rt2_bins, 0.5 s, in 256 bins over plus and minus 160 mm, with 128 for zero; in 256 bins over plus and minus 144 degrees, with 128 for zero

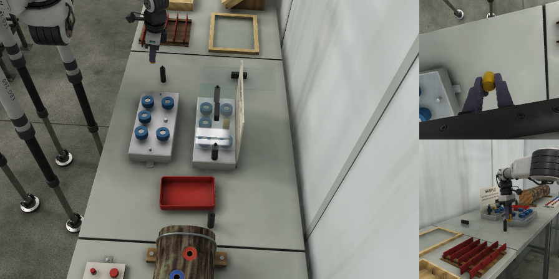R 466 198 100, -12 -4 -99, -32 95 1, 20. Base. Camera 988 -749 968, -18 60 -78, 94 34 4

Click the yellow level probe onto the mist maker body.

0 182 48 131 128 128 128 254 128 128 128
